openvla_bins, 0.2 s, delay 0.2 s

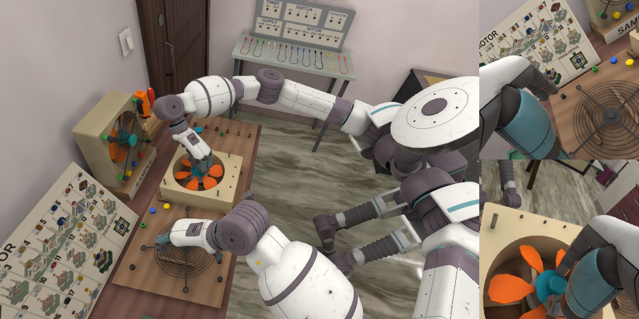R -155 27 979, -11 66 74, 77 53 -36, 19, tips 21 30 153, 23 86 155, 8 54 93. L -126 239 683, -11 66 74, 98 21 -3, 119, tips 22 14 152, 30 -130 154, 6 -130 154. Base. Camera 1697, 11 -66 -74

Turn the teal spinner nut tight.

128 128 128 128 128 128 18 128 131 128 129 125 128 128 128 128 128 128 128 128 128 128 255 128 128 128 128 128 128 128 128 128 128 128 128
